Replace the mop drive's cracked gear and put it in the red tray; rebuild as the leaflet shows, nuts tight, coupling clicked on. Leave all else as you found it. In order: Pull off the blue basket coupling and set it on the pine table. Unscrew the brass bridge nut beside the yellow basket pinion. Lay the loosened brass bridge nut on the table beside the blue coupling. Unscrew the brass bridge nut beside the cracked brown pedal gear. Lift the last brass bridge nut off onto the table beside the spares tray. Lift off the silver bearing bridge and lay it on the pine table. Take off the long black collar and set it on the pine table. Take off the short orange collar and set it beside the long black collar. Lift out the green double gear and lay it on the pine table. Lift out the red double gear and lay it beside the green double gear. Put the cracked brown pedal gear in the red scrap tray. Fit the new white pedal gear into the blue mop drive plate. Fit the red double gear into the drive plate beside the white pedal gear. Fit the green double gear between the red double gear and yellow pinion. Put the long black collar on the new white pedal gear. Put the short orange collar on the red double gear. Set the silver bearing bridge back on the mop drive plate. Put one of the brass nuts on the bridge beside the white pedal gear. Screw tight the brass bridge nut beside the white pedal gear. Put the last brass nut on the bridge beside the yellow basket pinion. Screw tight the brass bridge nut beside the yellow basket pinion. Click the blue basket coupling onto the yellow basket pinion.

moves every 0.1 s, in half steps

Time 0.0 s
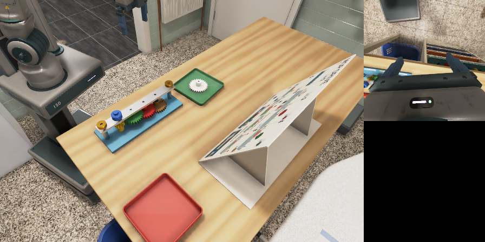C551 R457615450499600499552501586110e372532438

hold
B505500495
B518500482
B534499465
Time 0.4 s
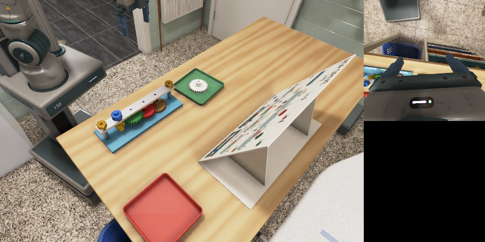C551 R460614446500600499554501584110e374532436

R504502493 B548498450
B554497445
B551498449
B541498460
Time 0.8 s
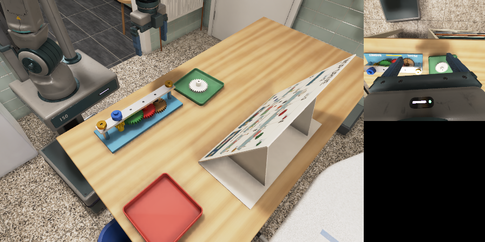C551 R475615418499600500565501576110e389532420

B525499476
hold
R498498506
hold
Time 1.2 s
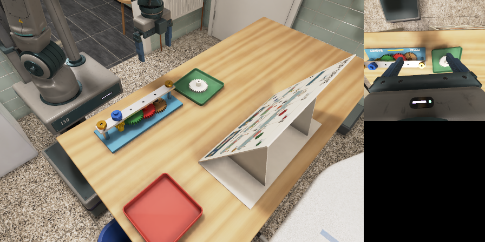C551 R479614410499600500568501574110e394532415

hold
hold
hold
R489504475500504500460
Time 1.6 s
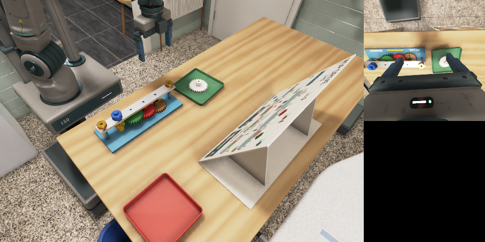C551 R479615410499600500568501574110e394532415

R478508446501510498460
R467510419501516498460
R462510409501522498467
R462512402500526500500
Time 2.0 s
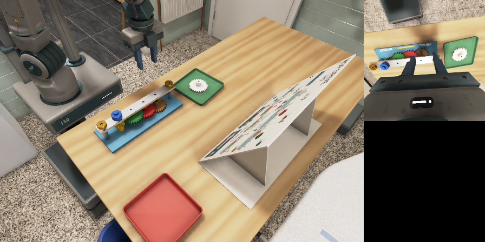C551 R472617393500600500577500564044e390532414

R460514400500528500500
R460512400500530500500
R459512399500530500500
R459512399499526502500
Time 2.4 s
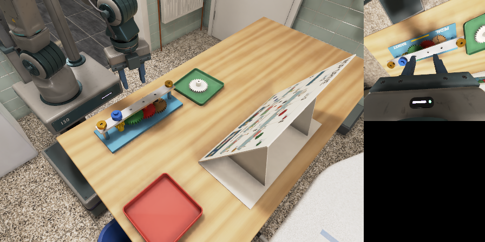C551 R464619373500600500588499547044e389532412

R461514404499524502500
R467512419500518500500
R475508437498512499500
R485504463
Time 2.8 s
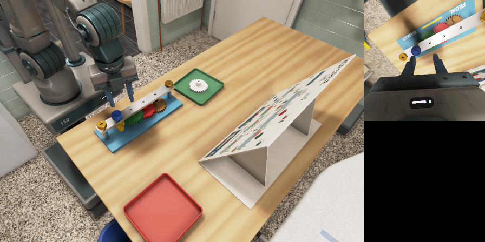C551 R458622357500600500593500537044e391532408

hold
R500500500500500500500
hold
R497504501
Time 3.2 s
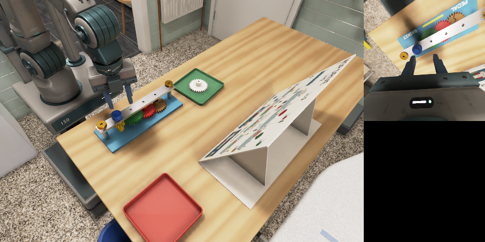C551 R457622357500600500593500537044e391532408

R479526499
R463552498500502500500
R467566497
R485562499
